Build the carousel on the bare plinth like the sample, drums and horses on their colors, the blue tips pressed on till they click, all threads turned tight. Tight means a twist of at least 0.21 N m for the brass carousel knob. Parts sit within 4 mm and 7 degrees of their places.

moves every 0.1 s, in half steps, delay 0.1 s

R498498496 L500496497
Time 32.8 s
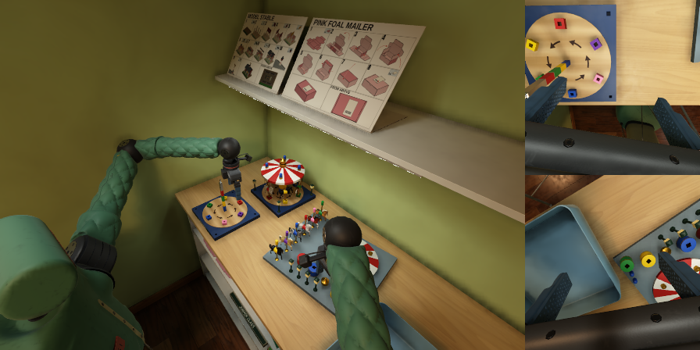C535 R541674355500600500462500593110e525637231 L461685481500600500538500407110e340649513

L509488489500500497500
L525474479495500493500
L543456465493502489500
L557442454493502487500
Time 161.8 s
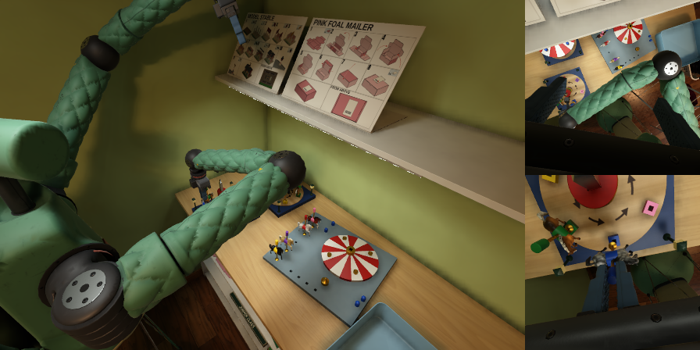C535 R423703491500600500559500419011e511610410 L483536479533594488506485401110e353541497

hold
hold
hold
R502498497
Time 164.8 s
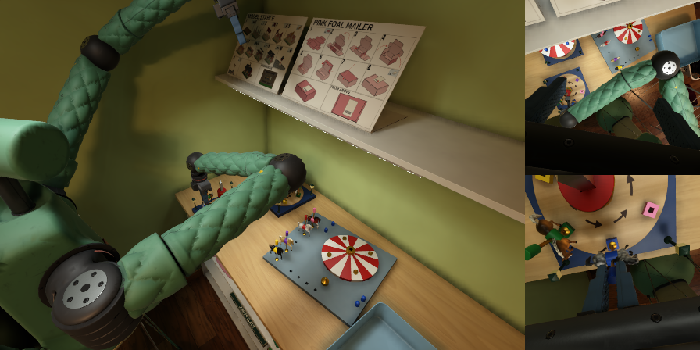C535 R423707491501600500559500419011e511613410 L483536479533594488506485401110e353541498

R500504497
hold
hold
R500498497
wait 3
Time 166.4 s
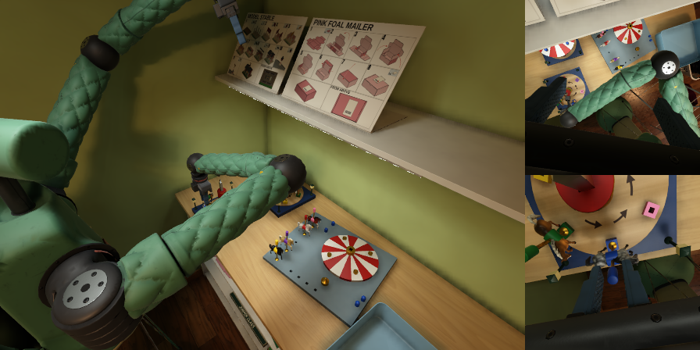C535 R423708491500600500559500419030e511613410 L483536479533594488506485401110e353541498

R500480497
R501458496
R516430492
R538416487500498500500
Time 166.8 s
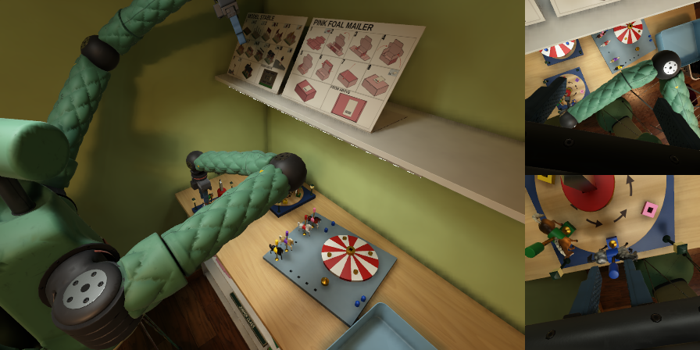C535 R423703491500600500559500419030e512611409 L483536479533594488506485401110e353541498

R569438481500496500500
R595470473500496500500
R608496470500496500500e552506431
R612506471500496500500
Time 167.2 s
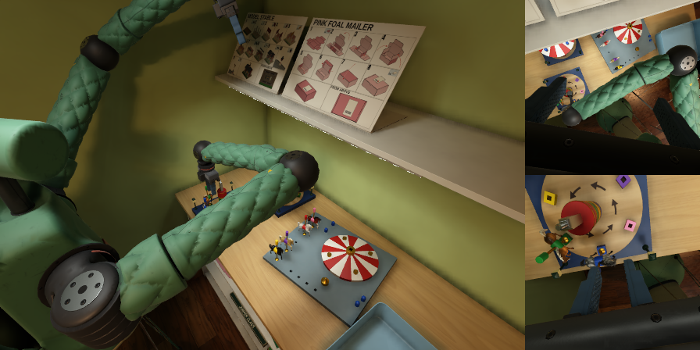C535 R437691487500600500561500421030e520605398 L483536478533593488506485401110e353541497

R609510472500494500500
R609508472
R609508472500496500500
R606508472500496500500e533518439
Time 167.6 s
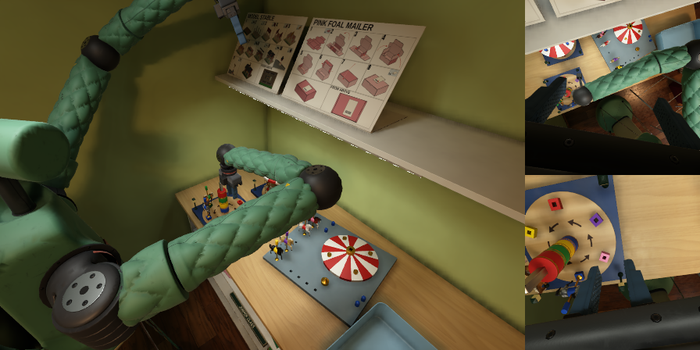C535 R464693481500600500564500423030e533607377 L483536479533594488506485401110e353541498

R606508472500496500500e529512441
R606508472501496498500
R606508472501496498500
R605508474498496499500
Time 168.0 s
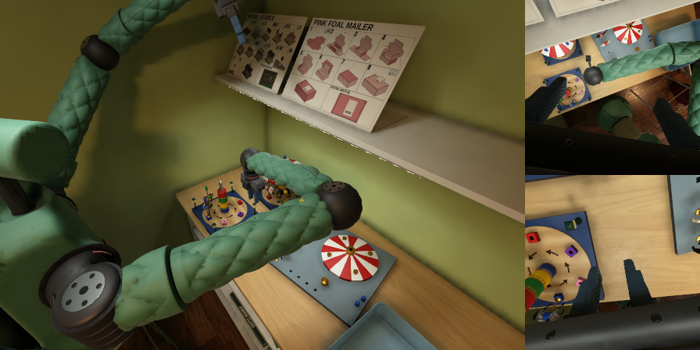C535 R488696475500600501566501425030e540609362 L483536478533594488506485401110e353541498

R608508473498496499500
R608510473500496500500e515516456
R606510472500496500500
R605506474501496498500
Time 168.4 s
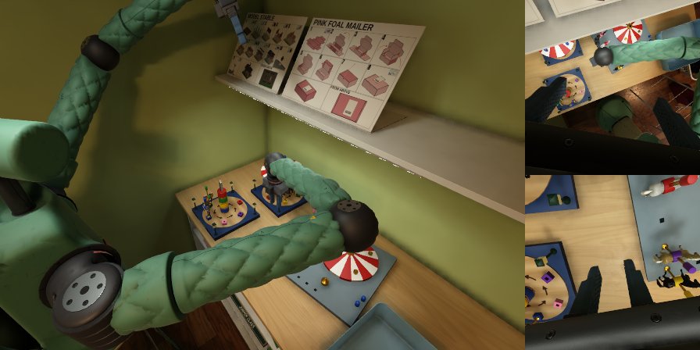C535 R509698470499600500568500427030e543611352 L484536478533594488506485401110e353541498

R604506475501496498500
R600508477500496500500
R579518481498496499500 L494498501
R546526488
